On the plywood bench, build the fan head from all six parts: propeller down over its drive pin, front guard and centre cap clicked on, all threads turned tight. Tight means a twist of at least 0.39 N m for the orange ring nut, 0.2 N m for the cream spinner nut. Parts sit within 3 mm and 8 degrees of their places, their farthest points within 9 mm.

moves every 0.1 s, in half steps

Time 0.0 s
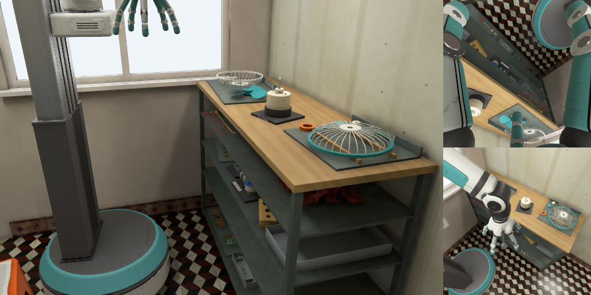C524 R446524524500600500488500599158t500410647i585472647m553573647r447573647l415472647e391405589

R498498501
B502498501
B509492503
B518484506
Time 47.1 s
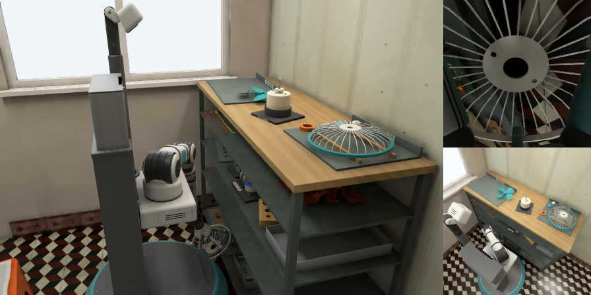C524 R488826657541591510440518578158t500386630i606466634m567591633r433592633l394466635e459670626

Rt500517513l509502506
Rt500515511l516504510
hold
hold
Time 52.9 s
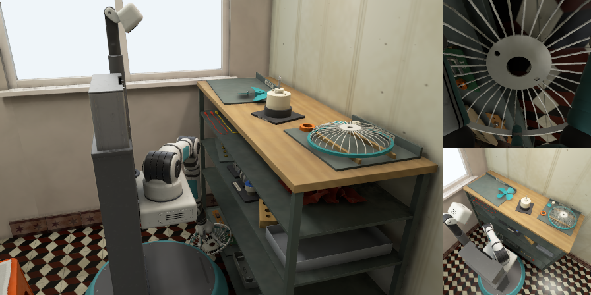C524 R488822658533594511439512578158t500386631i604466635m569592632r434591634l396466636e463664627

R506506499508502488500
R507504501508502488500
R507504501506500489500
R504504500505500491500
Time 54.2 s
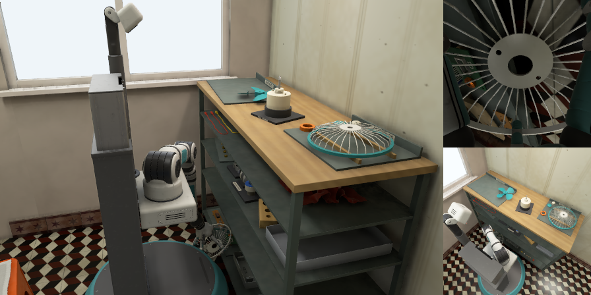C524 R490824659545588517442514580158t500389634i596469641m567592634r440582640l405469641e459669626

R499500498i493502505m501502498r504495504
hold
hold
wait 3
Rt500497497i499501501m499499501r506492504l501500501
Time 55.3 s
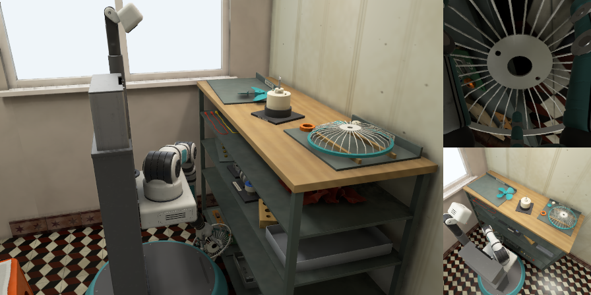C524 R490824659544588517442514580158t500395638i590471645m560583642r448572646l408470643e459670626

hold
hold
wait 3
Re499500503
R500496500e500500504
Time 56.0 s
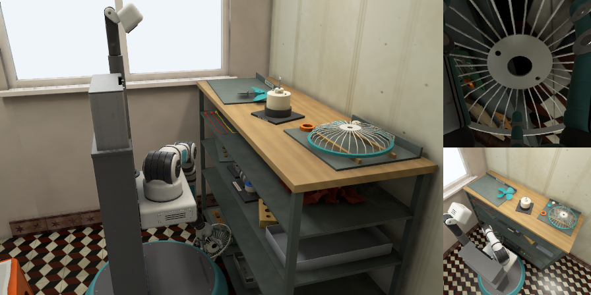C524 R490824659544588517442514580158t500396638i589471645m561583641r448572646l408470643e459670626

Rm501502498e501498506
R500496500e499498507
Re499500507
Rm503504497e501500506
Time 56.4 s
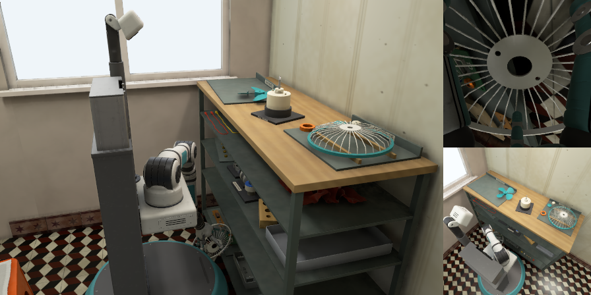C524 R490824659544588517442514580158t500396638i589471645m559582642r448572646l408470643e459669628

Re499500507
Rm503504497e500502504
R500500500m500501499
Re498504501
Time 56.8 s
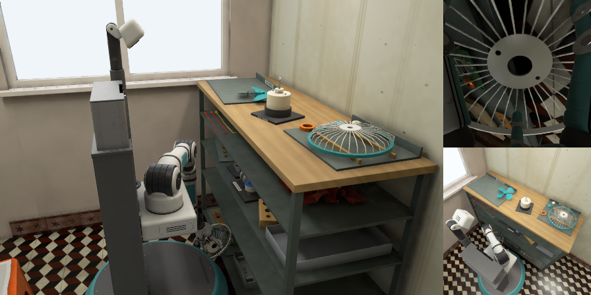C524 R490824659544588517442514580158t500396638i589471645m562585640r448572646l408470643e460669629

Rm498498501
Rm497495503
Rm496494504
Rm496493504
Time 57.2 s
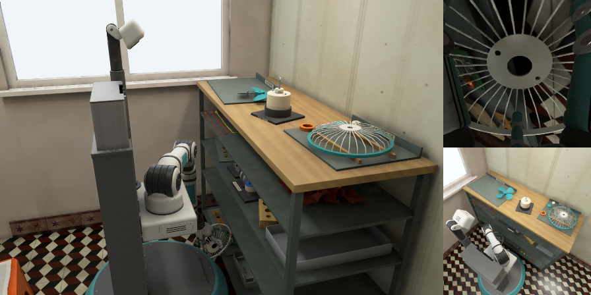C524 R490824659545588517442514580158t500395638i589471645m559581642r448572646l408470643e459669629

Rt500496498i501500499m499498500
Rt500499500m497496501
Rm497496501
Rt500502501m495494502
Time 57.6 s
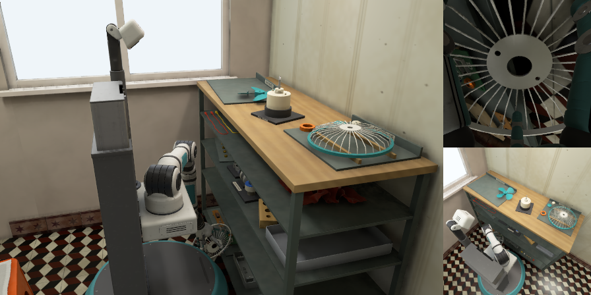C524 R490824659545588517442514580158t500393637i590471644m556576644r448572646l408470643e459669629

Rm496494502
hold
hold
hold
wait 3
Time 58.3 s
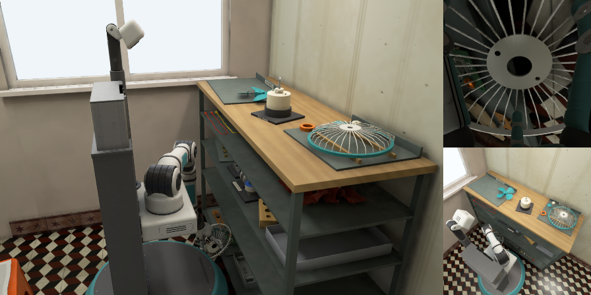C524 R490824659545588517442514580158t500395638i590471644m551570646r448572646l408470643e459669629

R498500501498502501500
R495500504495502503500
R492502506494502505500
R493502508495502504500
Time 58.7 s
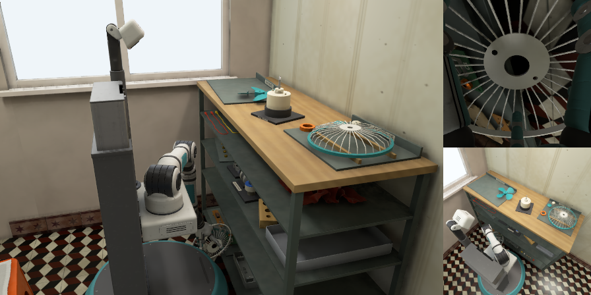C524 R489825660543589513442516580158t500395638i590471644m551570646r448572646l408470643e459669629

R495502504496502502500
R497500503496502502500
R499502503
R503504501
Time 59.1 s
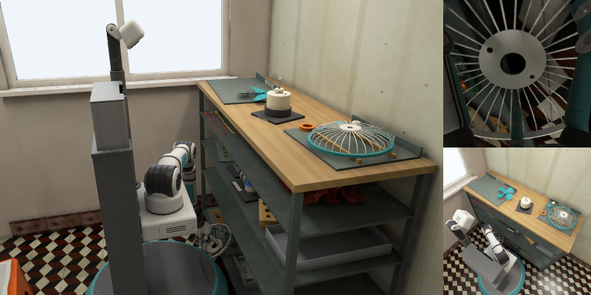C524 R488826661542590511443517580158t500395638i590471644m551570646r448572646l408470643e459670629

R504506500
R505506502
R504508500
R504506500
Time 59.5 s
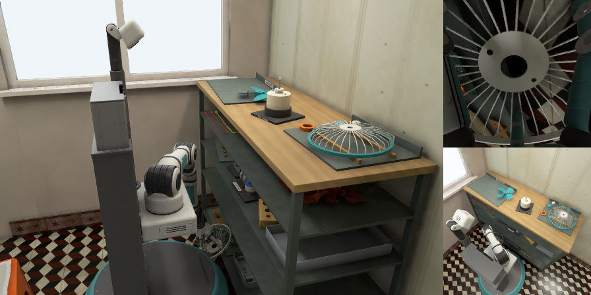C524 R489828661542590511443517581158t500395638i590471644m551570646r448572646l408470643e459672628

R504506498m499500500l501500500
R504506498i500499500
Ri499498501m497500501l502500501
Ri498497502m496500501r501499501
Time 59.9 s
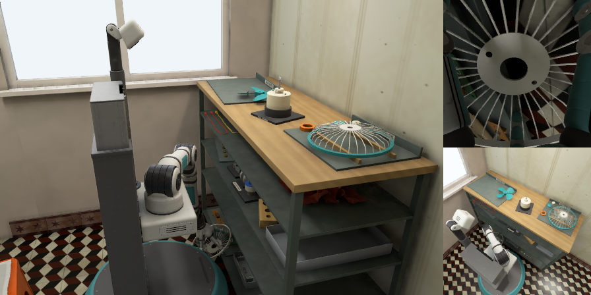C524 R490829661542590511443517581158t500395638i591472644m551569646r448571646l408471643e460673628

Ri496496502m495500501r502499501l502499501
Rm495500501
R500498500
hold
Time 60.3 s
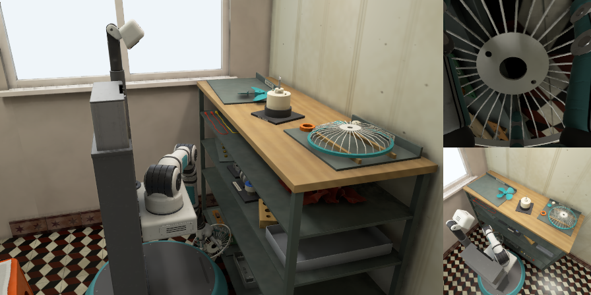C524 R489828661541591510443517581158t500395638i590471645m550569647r448571647l409470644e460673628

hold
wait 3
R504500500502500499500
R504502500503498501500
R504502500
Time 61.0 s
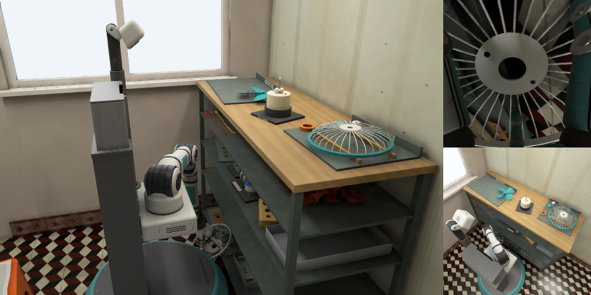C524 R490829661540591511443516580158t500395638i589470645m550568647r447571647l409470644e460673628

R504504498
R504504498502500499500
R502502499i502501498m501502499r502501500l499500500
Ri504501497m502504498r503501500
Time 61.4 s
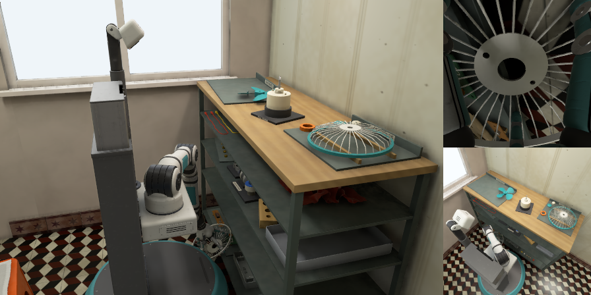C524 R490829661540591512442515580158t500395638i590471645m551568647r447571647l408471644e461673628

Ri506501495m503505497r504501500
Rt500517509i493501503m499500500r502499500l508502503
R502500499t500520509i488502504m496496501r504496501l512503503
Rt500521507i485503504m493493501r506493501l514503502
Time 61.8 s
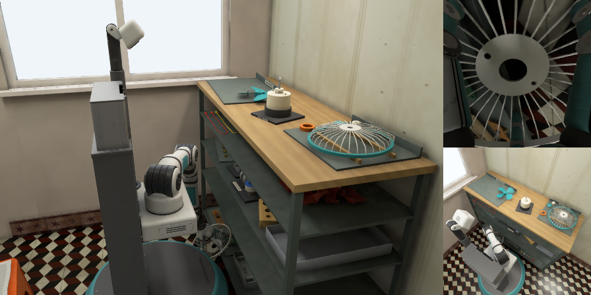C524 R490829661541591512442515580158t500409645i586474645m551568646r448571646l415474646e461673628

Rt500515502i486503502m492491501r508490501l513503501
Rt500511501i487503501m492491500r509489501l512503500
Rt500510501i487503501m492491500r509488501l513502501
Rt500509501i486502501m492491500r509488501l514502501
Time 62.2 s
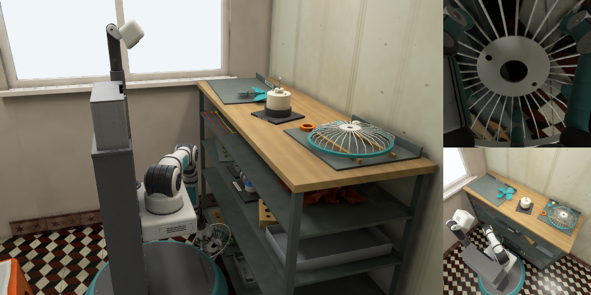C524 R490829661540591513442514580141t500418646i576478646m544559646r452565645l424478646e461673628

Rt500509501i486502501m496496500r510487501l514502501
Rt500510501m496495501
Rt500512501i492500501r506493502l508500501
Rt500513501r506492502l508500501
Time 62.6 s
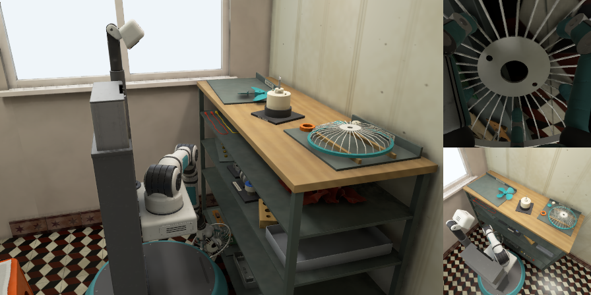C524 R490829661540591513442514580134t500422646i573479646m542557646r455562645l427480645e461673628

Rt500513501i492500501m496496500
hold
Rt500506501i492499501r505493501
hold
Rt500506501
Ri496498501r503497502l504498501
hold
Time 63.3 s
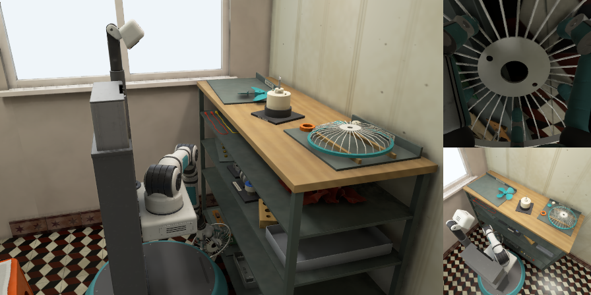C524 R490829661540591513442514580132t500424646i573480646m541556646r455561645l427480646e461673628

hold
Ri497497501r502497501l504498501
Rt500503501i495498501m498498501r503497501l505498501
Rt500510501i486501502m493490501r508489502l514501502
Rt500517502i477504502m487482500r514481502l524504502
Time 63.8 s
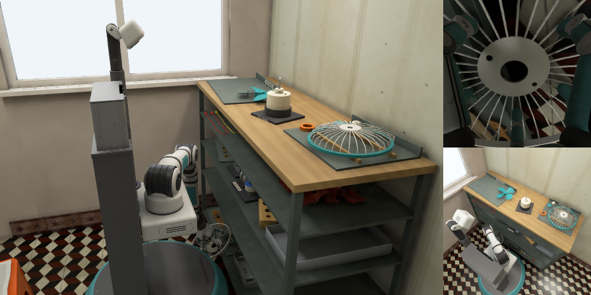C524 R490829661540591513442514580131t500423646i573480646m540555647r455561646l426479646e461673628

Rt500522501i471506500m484478498r518476501l529506501
Rl527505500
Rt500520499i477504498m491488498r515479499l525504498
Rt500520499i481502499r514480498l526504498
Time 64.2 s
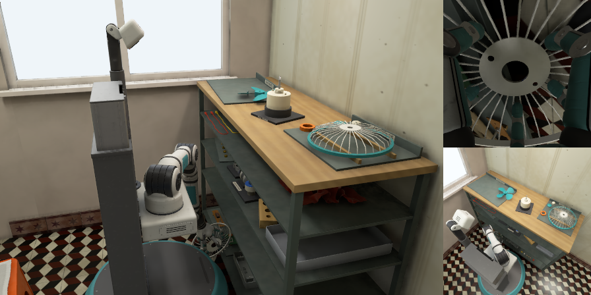C524 R490828662540591513442514580108t500431647i556486646m531543647r463551647l435483647e461673628

Rt500520499i484502499m493490498
Rt500515499i490499499m497495499r506491499l519502498
Rt500509500i494498500m499499500r501498501l512499500
Rt500501500i498497500m501502500r499502500l502497500
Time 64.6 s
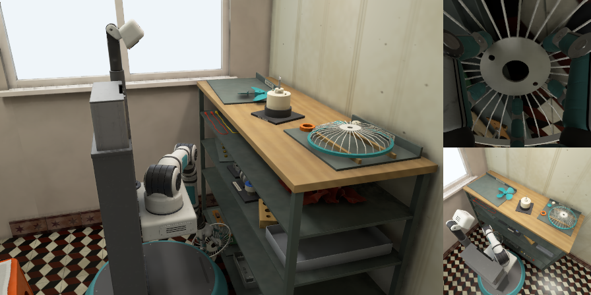C524 R490828661541590512443515580094t500442646i555486646m531543647r469543646l445486646e460673628

Rt500490500i509497500m505508500r495507500l491497500
Rt500493500
Rt500488499r494507500
Rt500486498i509497500m505508500r494507500
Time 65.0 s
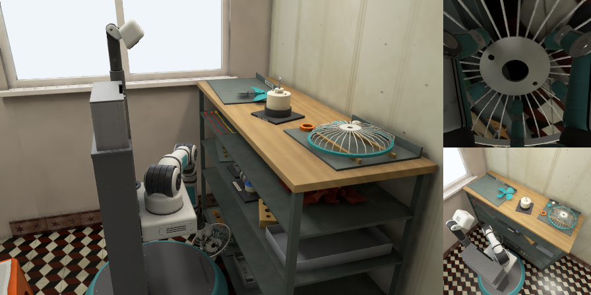C524 R489828661541590512443516580102t500438646i557485646m535548647r467546646l445485645e460673628

Rt500486498i509498499m505508499r495508500l491498500
Rt500488498i509498499m505508499r495508500l491499500
Rt500494500i509498499m506507499r495508499l491500500
Rt500501502i508498499m505506499r496508499l490500500
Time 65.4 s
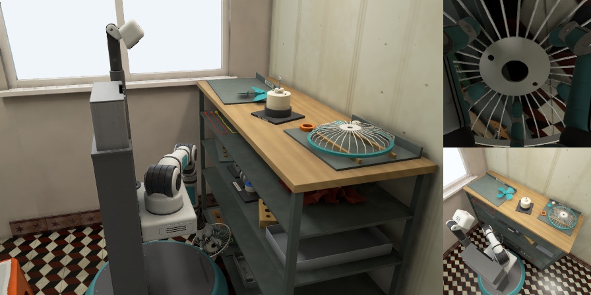C524 R490828661542590512443515580122t500425645i564483646m540556646r463551646l444485645e460673628

hold
Rt500502502i500499501m500499501r497504500l493498500
Rt500503502i497498502m499497502r497502500l492496500
Rt500504502i496497502r496501500
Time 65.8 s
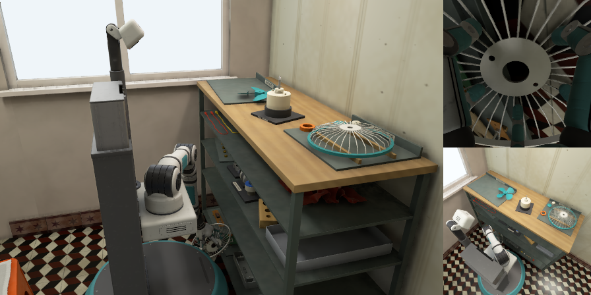C524 R490828661542590512443516580126t500427647i565484646m541558646r461556645l444486644e460673628

Rt500504502i495496502m500496502l492495500
Rt500502502i497495502r497500501
R502502499t500500501i499494501m502497501l492496500
R500498500
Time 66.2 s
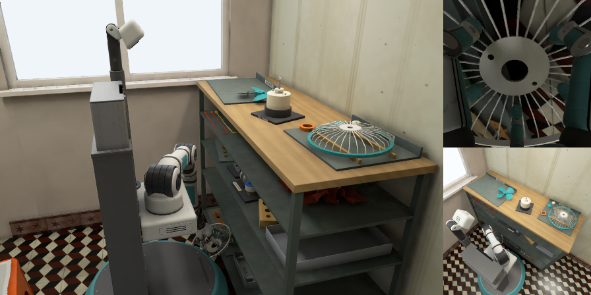C524 R489828661542590511443516581125t500426648i564482648m541556648r459555646l439483644e460673628

R498498501t500491498i508498499m504506499r498504500l499501501
R497498503500500500500t500488497i510500499m504509499r498506500l501502502
R496498506t500486496i510501498m504509498r498508499l500501501
Rt500487496i506500500m503506499r498505500l500502502
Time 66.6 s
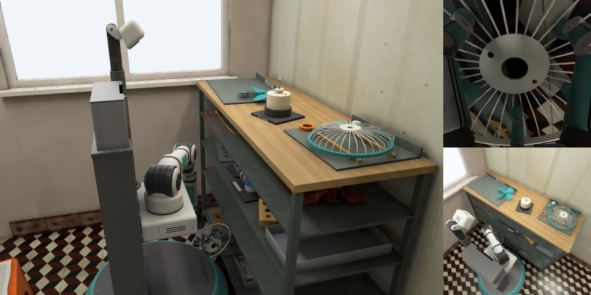C524 R489828661542590511443517581141t500415646i572481647m545562647r458560646l437483646e459672628

R497498503500500500500t500495499i503499500m502505499r498502500l499502501
Rt500500501i500499501m501503500r498501501l498502501
Ri501499501r498501501l496501501
Rt500500501m501501500l494500500
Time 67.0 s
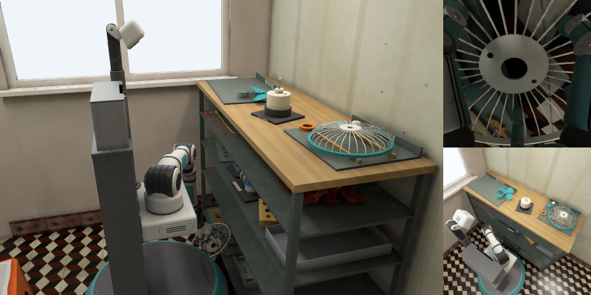C524 R488828662542590511443517581150t500410645i575479648m547566647r455564647l435483647e459672629

Rt500502502i499496501r498502500l493499499
Rt500499500i502496500r497502500l495499500
Rt500497499r497502500
Rt500496499i503498500r498502500l499500501
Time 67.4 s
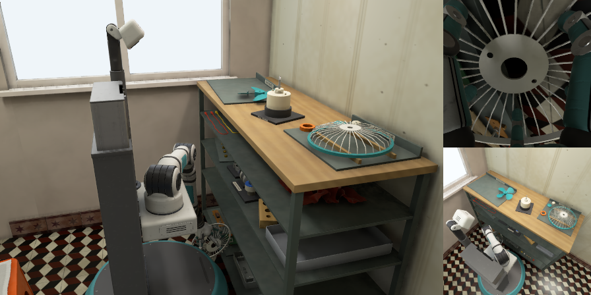C524 R488827662542590511443517581154t500409645i577475648m548566647r452566647l430482647e459672629

Ri503498499r497503499l500500501
Rt500497499i503499499r497503499l501500501
Rt500496498i503499499r497504499l500500501
Rt500496498r497503499l499500501
Rr499501500l497500500
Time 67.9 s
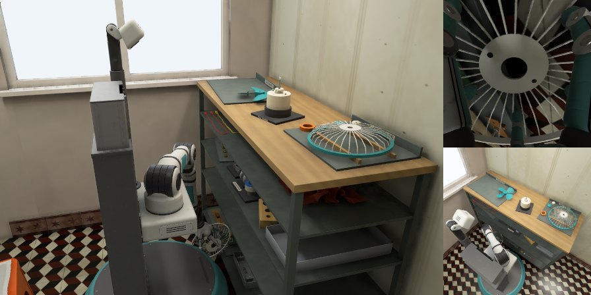C524 R488827662542590511443517581158t500402643i581474647m548566647r449570646l430482648e459672629

Rt500499500i502499500r501499500l495499500
Rr501498501l493499499
Ri502499500l491498498
Ri502499500r501499500l491498498
Ri503499499r501499500l497500500
Rt500501500i503499499r501498500l503501502
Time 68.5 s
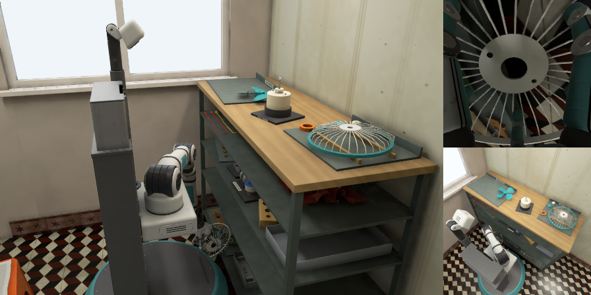C524 R488828662542590511443517581158t500402643i585472647m548566647r451568647l423480647e459672629

Rr500499500l503501502
Rl504500502
Rl504500502
hold
R501500497500500500500l503500502
Rl501500501
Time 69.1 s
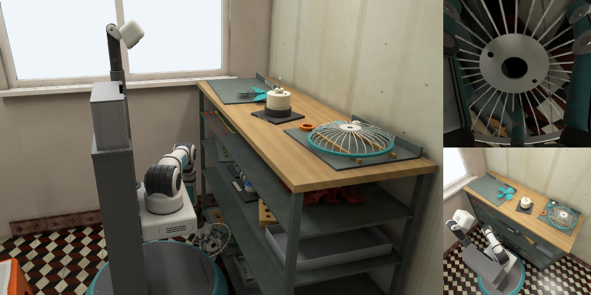C524 R489827662542590511443517581158t500403643i586472646m548566647r451568647l424480650e459672629

Rl498499500
R500500500i501499500l495498499
Ri500499500l492497497
Rl491497497
Rl491497497
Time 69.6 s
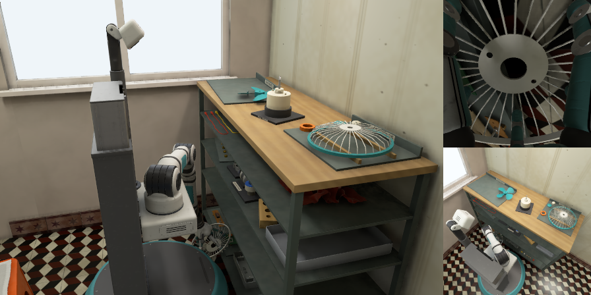C524 R488828662542590511443517581158t500403643i587472646m548566647r451568647l419478648e458673629

Rl492497497
R501500502500498500500l494497498
R502504504
R503506503l499500500
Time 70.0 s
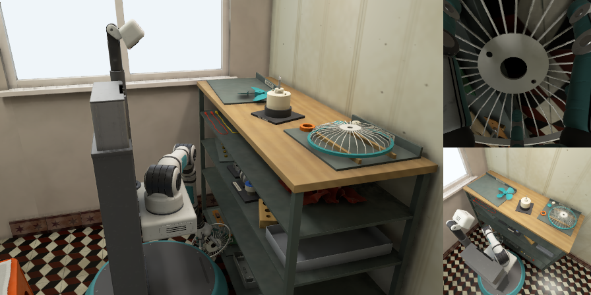C524 R489828662542590511443517580158t500403643i587472646m548566647r450567647l411474646e459673628

R503508503
R504508500499498498500i499500501m498501500r501501500l502502502
R500498500500500500500t500501501i498500502m497502500l503503502
Ri497499502m495502500r503502501l503504502
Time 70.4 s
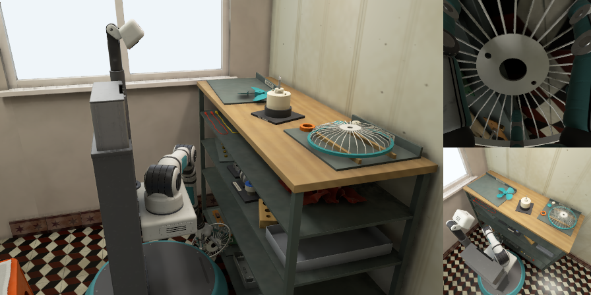C524 R489829663541590512442516580158t500403643i588473646m549566647r450568646l411475647e459674628

Ri496498501m494503500r503501501l503505502
hold
Rt500500499i503497498m499499500r500499500l500499499
Rt500498498i502496498m499498501r499498500l498496498
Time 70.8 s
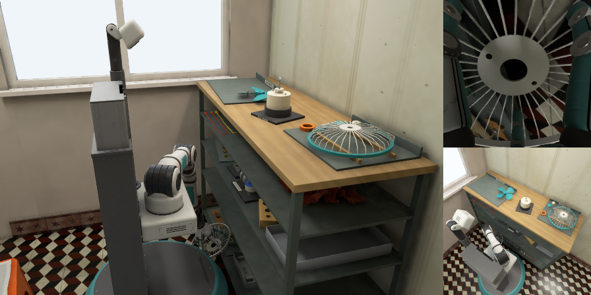C524 R489829663541590511443517580158t500404644i587473647m549567646r451569647l412477647e459674628

R499500498499498498500t500497497i502495498r498498499l498495498
R501502497t500497498i501494498m497498502l498496498
R502502499t500499499i500494498m496499501
R504504498t500501501i499495499m496501501r501501500l499501500
